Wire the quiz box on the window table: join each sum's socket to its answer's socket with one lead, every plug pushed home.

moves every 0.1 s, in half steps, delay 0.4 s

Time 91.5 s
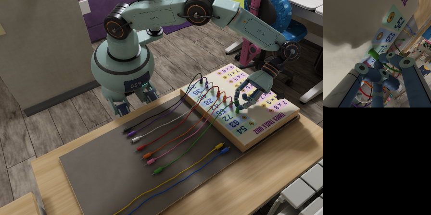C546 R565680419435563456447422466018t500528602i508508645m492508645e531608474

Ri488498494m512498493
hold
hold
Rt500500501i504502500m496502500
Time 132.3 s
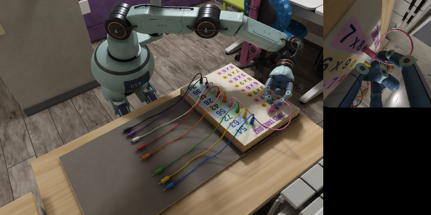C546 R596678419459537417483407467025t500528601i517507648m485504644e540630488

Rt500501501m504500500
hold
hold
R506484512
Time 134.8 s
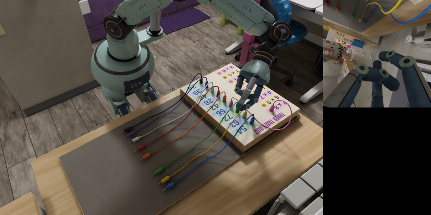C546 R549649389448555435574492434018t500528601i511506646m490506646e511581467

R434502451536474529500t500500499
R435510450537474530500
R434520451539474529500
R437530454538474526500
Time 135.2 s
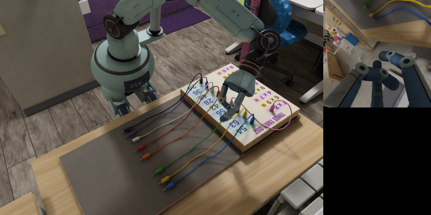C546 R534649378445559441582528451018t500528602i511506646m490506646e504578462

R443542459538472526500
R449554461540472527500t500500501
R458562469539472524500
R463572473538470523500
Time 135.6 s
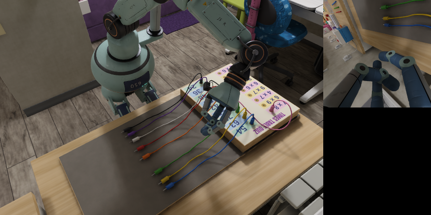C546 R519653367442563448580556479018t500528601i511506646m490506646e499579455

R469580478533474519500
R472584480529478516500
R475576483520486511500t500500499
R480564486509492505500
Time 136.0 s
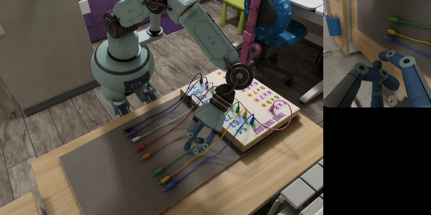C546 R509665360440566455568572515018t500528602i511506646m490506646e498587448

R486546491
R491530495
R497514497
Rt500500501
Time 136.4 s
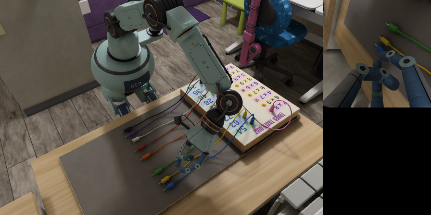C546 R503683356439568460557573538018t500528602i511506646m490506646e498597441

R500500500
hold
R500502497
R494512482
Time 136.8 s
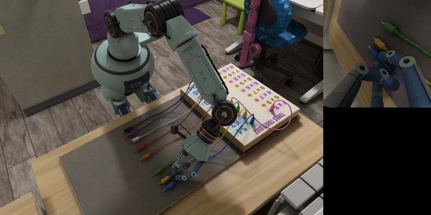C546 R501688354439568459556573538018t500528602i511506646m490506646e498599440

R488522470500498500500t500500499
R489522478
R495516493
R500514500
R501512498
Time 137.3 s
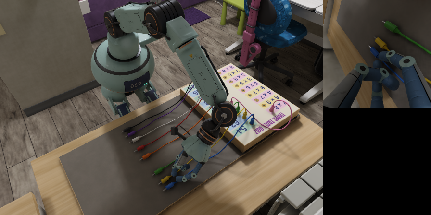C546 R500690352439568459556573539018t500528602i511506646m490506646e498602438

R500510500t500500501m500501501
Ri498504501m499503502
R498506499i498507502m498506503
Ri497510503m497509504
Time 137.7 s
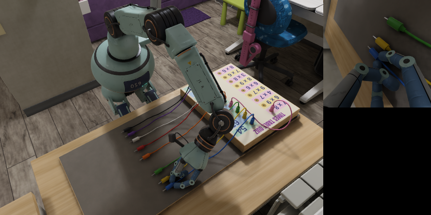C546 R500693350440568459556573539017t500528601i511504646m490504646e498605437

Ri497513502m497511504
Rt500500499i497514502m496512504
hold
hold
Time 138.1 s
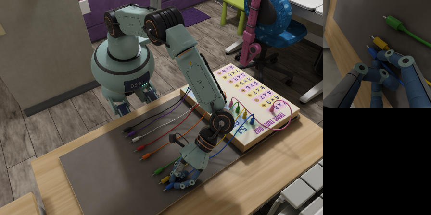C546 R500693350440568459556573539017t500528602i511503647m490504646e498604437

hold
Ri490494492m510494492
Rt500500501i486492490m514492490
Ri488493492
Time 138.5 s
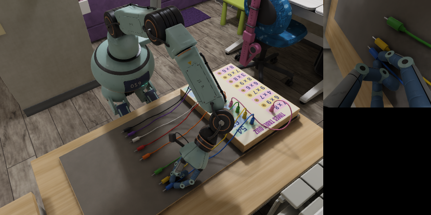C546 R499693350439568458556573539018t500528601i510506648m490506647e498604437

Ri490498495m511498494
Ri490499495
Ri490499494m510499495
Rt500500499i490498494m510498494
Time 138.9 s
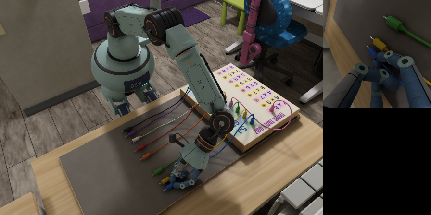C546 R500694350439568459556573539014t500528602i508501644m492501644e498605437

hold
hold
hold
hold
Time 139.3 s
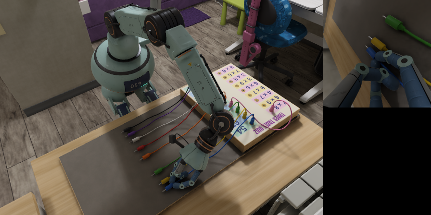C546 R500694350440568459556573539014t500528602i508500644m492500644e498605437

R505476504
R509450508498500499500
R516420513495504496500
R517402517491510492500
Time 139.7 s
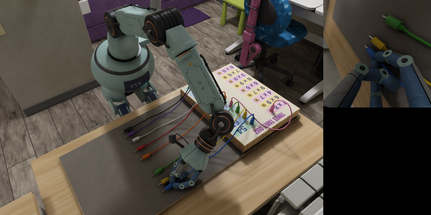C546 R500694350440568459556573539014t500528601i508499644m492500644e498605437

R520392516480520484500
R522392520469530478500
R528398526467534474500
R536408532466536472500
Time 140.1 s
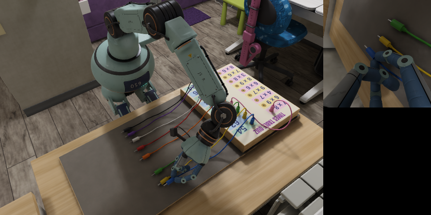C546 R502681352440568458558573536014t500528601i508499644m492500643e497594442

R550424543466536472500
R560440554467536471500
R569458564466536469500
R575476569466536469500
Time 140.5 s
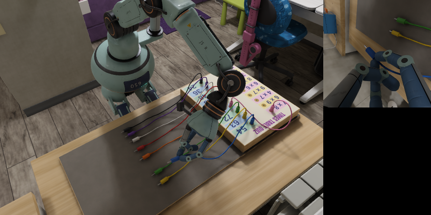C546 R509656358444569455577563500014t500528601i508499644m492500643e495581450

R578490572468536469500
R578496572470538468500
R577500570470536468500
R577502573468536466500
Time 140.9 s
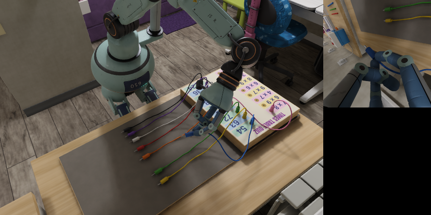C546 R521646369446569452584543469014t500528601i508499643m492500643e498575459

R576502572470536468500
R577500570471536466500
R577500570472536464500
R576502572472536464500
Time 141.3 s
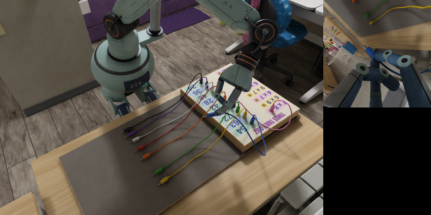C546 R539646385450570449578512439014t500528601i508499643m492500643e504575466

R576502572471536466500
R577500570472536464500
R577500570473536463500
R577500570475536464500
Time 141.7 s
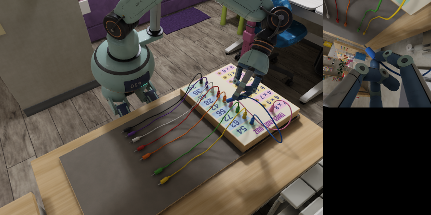C546 R558646403454570446554473420014t500528601i508499643m492500643e512577473

R578502572473536463500
R577504570473536463500
R576510572473536463500
R574522568475534464500
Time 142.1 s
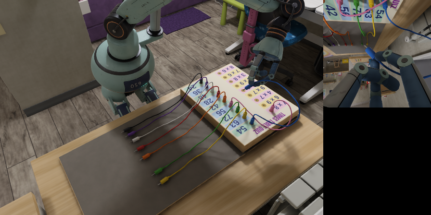C546 R573646416457570443525449418014t500528601i508499643m492500643e521584480

R564554560478532467500
R547586543483526473500
R518598510490514484500
R491592477
